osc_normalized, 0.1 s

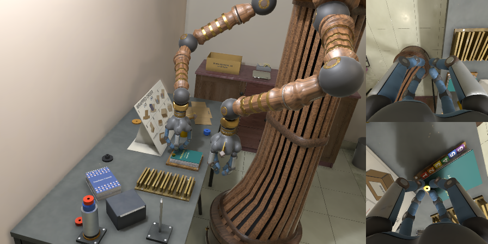R 565 -43 53, 1 0 -100, 36 93 0, 24, tips 0 -21 179, 21 0 179, 0 22 179, -22 0 179. L 470 287 133, 0 0 -100, 98 22 0, 22, tips 0 21 179, 20 0 179, 0 -20 179, -20 1 179. Base. Camera 985 1199 878, -30 -84 -46, -95 30 7

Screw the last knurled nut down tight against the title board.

[0.000, 0.000, 0.000, -0.001, -0.004, 0.315, 0.76, 0.000, 0.000, 0.000, 0.000, 0.000, 0.000, 0.000, 0.000, 0.000, 0.000, 0.000, 0.000, 0.000, 0.000, 0.000, 0.000, 0.000, 0.000, 0.78, 0.000, 0.000, 0.000, 0.000, 0.000, 0.000, 0.000, 0.000, 0.000, 0.000, 0.000, 0.000, 0.000, 0.000, 0.000]
